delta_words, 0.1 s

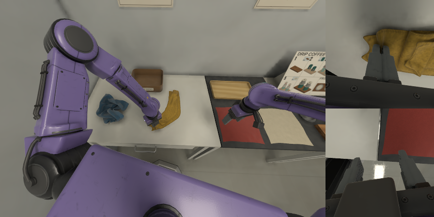R 360 515 250, 0 100 -1, 97 0 23, 64. L -58 648 284, 0 100 0, 85 0 53, 3. Base. Head 17 58. Camera 1474, 0 85 53, 100 0 0

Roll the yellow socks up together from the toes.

R up 1 near 1 tipaway 0 L left 4 up 34 near 2 tipnear 1 tipleft 3 close 3 E499500
